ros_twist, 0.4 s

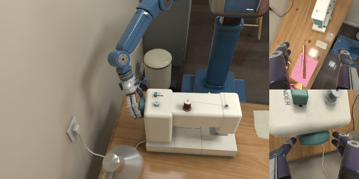R 728 -402 237, 32 38 -87, 94 -3 33, 99, tips 0 -59 146, 12 57 147, -12 57 147. L 566 209 552, 31 -30 -90, -91 -38 -19, 126, tips 0 75 145, 12 -74 147, -12 -74 147. Camera 1339 -217 1099, -62 -20 -76, -21 97 -9

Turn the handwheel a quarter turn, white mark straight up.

right_twist: {linear: {x: 0.000, y: -0.003, z: 0.001}, angular: {x: 0.00, y: 0.00, z: 0.00}}
right_gripper: {position: 0.099}
right_thumb: {thumb_x: 0.000, thumb_y: 0.000, thumb_z: 0.000}
right_index: {index_x: 0.000, index_y: 0.000, index_z: 0.000}
right_middle: {middle_x: 0.000, middle_y: 0.000, middle_z: 0.000}
left_twist: {linear: {x: 0.000, y: 0.000, z: 0.000}, angular: {x: 0.00, y: 0.00, z: 0.00}}
left_gripper: {position: 0.126}
left_thumb: {thumb_x: 0.000, thumb_y: 0.000, thumb_z: 0.000}
left_index: {index_x: 0.000, index_y: 0.000, index_z: 0.000}
left_middle: {middle_x: 0.000, middle_y: 0.000, middle_z: 0.000}
